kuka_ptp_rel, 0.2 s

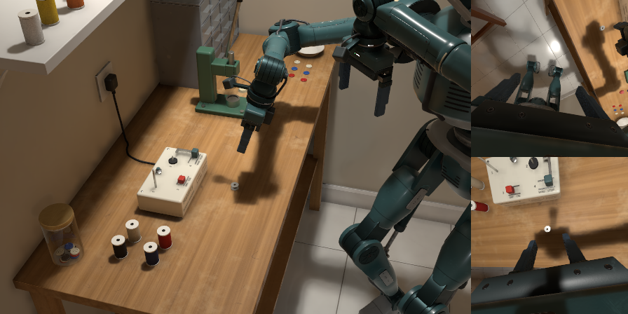R joints 68 47 -63 106 -120 98 -90, 512 -237 937, 30 -10 -95, -61 -79 -11, 51. L joints 121 15 -86 96 -58 98 -95, 352 -5 1148, 0 0 -100, 0 -100 0, 110. Torso joints 367. Camera 1064 790 1829, -35 -69 -63, -88 48 -3

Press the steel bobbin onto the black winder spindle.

R: PTP_REL {A1 -0.88, A2 -5.00, A3 -3.61, A4 -7.04, A5 -4.57, A6 -0.68, A7 1.50}
R: GRIP(45.0)
L: PTP_REL {A1 0.02, A2 -0.05, A3 0.01, A4 0.00, A5 0.01, A6 0.00, A7 0.04}
